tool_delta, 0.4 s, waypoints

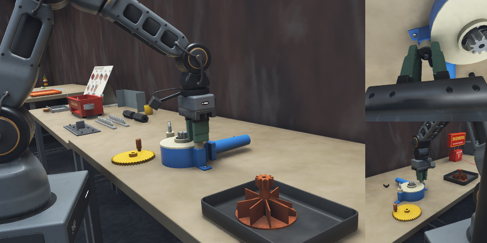R 22 199 803, 0 100 0, -42 0 91, 19. Base. Camera 279, -2 20 98, 100 8 0

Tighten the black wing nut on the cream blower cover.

R501499500500500511481 B500500500
